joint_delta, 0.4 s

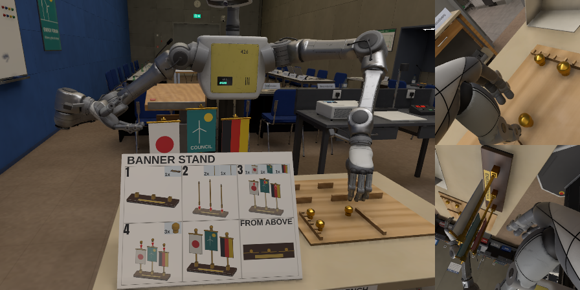R joints -10 53 20 88 -53 100 -77, 407 -427 293, 23 91 33, -10 36 -93, 104, tips 9 -10 133, 25 112 135, 7 113 135, -11 113 131. L joints 86 56 -129 90 12 -11 106, 710 262 88, 0 0 -100, -92 38 0, 41, tips 14 -22 134, 25 -80 135, 6 -80 135, -12 -80 131. Torso joints 788. Base. Camera 1481 -293 509, -94 15 -31, 15 99 2

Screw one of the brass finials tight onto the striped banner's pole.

L460493529477488500494501t499501500i500500500m500500500r500500500 B500500500
